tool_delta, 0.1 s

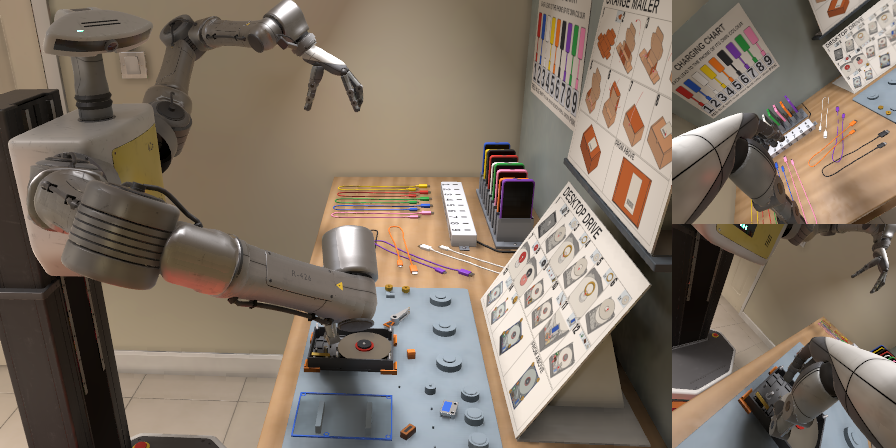R -32 582 935, -1 100 8, -22 -8 97, 18, tips 16 27 123, 17 75 123, 7 47 80, -11 43 71. L -18 326 1558, 0 100 0, -100 0 9, 104, tips 9 10 133, 25 -112 135, 6 -113 135, -11 -113 131. Base. Camera 662, -1 38 92, 100 2 0

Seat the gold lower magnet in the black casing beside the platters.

R502504502501504447499t500500500i500500500m500500499r500501499 L500500500 B500500500
